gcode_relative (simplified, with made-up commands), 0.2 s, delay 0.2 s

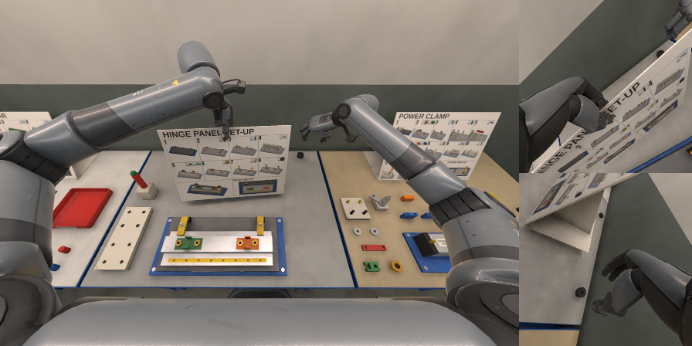R 684 -229 182, 31 -11 -94, 32 95 -1, 52, tips 17 13 123, 27 82 125, 6 81 124, -13 40 66. L 572 104 301, -28 -2 -96, -96 4 28, 0, tips 17 -39 123, 24 -53 125, 6 -51 123, -13 -48 121. Base. Head 0 52. Camera 125 0 665, 61 0 -79, 0 -100 0

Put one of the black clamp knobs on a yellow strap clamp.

T1 G91 G1 X20.4 Y4.2 Z-39.6 A-0.4 B-1.7 C-0.5 S54.0
